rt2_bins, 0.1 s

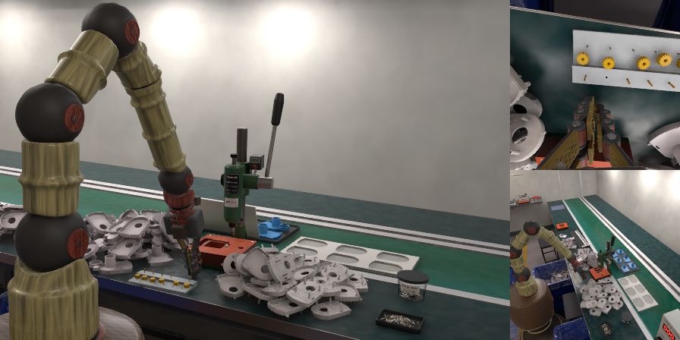R 538 8 27, 31 0 -95, -17 98 -6, 1. Base. Camera -725 -763 596, 89 42 -20, 43 -90 3

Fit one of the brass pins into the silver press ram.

0 128 129 134 129 114 128 255 128 128 128
